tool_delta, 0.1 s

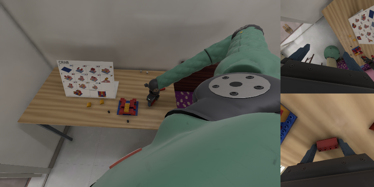R 100 814 494, 0 100 0, 61 0 80, 73. L -675 237 245, 0 100 0, 78 0 63, 110. Head -39 54. Camera 1552, 0 82 58, 100 0 0

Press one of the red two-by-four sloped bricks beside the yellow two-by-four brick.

R499500500 L500500500 E500500
